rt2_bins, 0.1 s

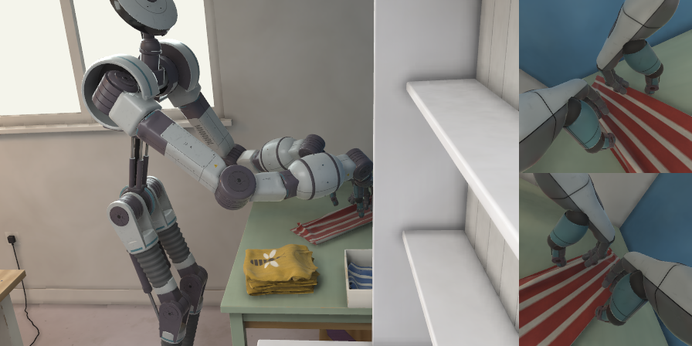R 768 136 841, 0 0 -100, 30 95 0, 44, tips 21 26 153, 30 91 155, 6 91 155. L 681 208 842, 0 0 -100, -88 -48 0, 45, tips 22 -26 153, 30 -91 155, 6 -91 154. Base. Camera 907 -1690 1685, -26 90 -35, 96 26 -7

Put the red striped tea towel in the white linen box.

0 128 128 128 128 128 128 160 128 128 128 128 128 128 128 128 128 128 128 128 128 128 128 160 128 128 128 128 128 128 128 128 128 128 128 128
